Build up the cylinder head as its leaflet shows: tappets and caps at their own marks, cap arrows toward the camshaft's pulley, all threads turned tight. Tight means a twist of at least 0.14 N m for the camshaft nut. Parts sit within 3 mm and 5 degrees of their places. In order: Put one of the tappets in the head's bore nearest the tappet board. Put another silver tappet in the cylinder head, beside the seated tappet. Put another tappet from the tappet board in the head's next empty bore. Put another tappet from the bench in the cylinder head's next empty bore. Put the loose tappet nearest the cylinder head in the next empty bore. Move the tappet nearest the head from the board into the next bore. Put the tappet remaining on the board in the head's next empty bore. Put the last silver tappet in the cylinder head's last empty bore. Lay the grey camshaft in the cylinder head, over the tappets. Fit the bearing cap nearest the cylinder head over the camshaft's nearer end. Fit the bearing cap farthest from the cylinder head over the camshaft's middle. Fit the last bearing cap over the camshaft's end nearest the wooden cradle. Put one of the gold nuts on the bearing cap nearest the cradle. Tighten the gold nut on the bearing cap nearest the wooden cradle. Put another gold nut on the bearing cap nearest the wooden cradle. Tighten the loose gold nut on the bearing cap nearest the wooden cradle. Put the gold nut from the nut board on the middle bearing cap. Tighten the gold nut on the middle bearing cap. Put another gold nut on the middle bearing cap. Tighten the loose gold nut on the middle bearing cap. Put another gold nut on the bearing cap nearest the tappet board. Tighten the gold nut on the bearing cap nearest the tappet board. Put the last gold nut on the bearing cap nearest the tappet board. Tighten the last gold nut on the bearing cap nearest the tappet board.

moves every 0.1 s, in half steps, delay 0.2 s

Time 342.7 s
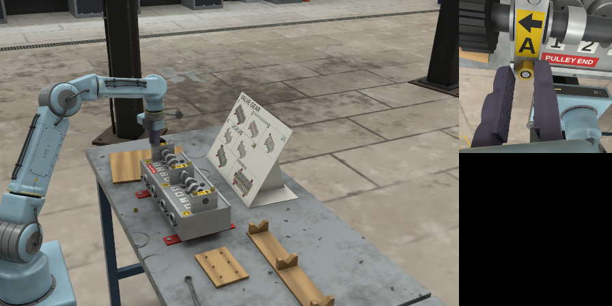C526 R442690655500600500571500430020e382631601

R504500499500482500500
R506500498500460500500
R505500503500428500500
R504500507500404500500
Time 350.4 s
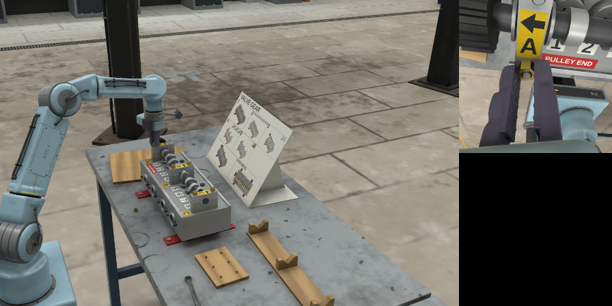C526 R442691655500600500573500432014e382631601

R500500500
R500496500
R502478499
R503464495500496500500
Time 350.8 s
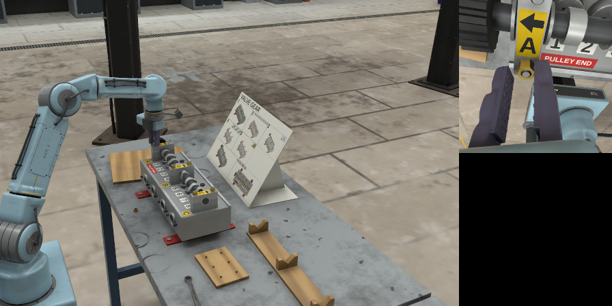C526 R442690655500600500573500432020e382631601

R497468484500476500500
R490482476501454502500
R482494464501430502500
R480502456500414500500
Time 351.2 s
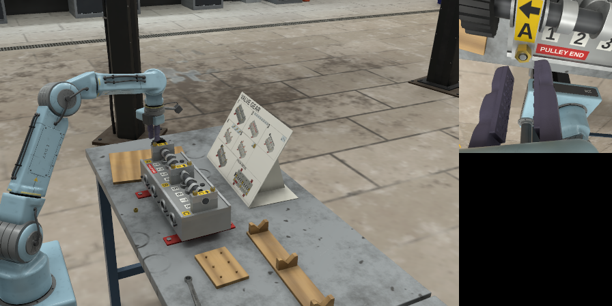C526 R442685654500600500578500438020e382629599

R476514451500406500500
R476528451501402502500
R478544450499404503500
R476556451500404500500
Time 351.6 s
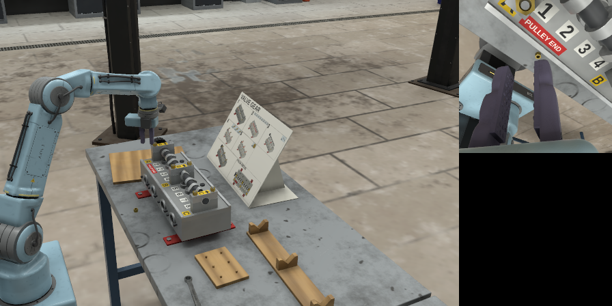C526 R437685645501600500600499494020e380623588

R477566453500406500500
R476570451499406503500
R478574448499404503500
R476574449501402502500
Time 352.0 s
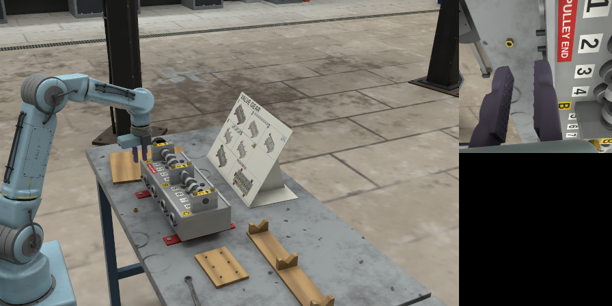C526 R433697634501600500579499562020e380619579

R476574451501404502500
R479568454500412500500
R481558460500424500500
R485540471500446500500
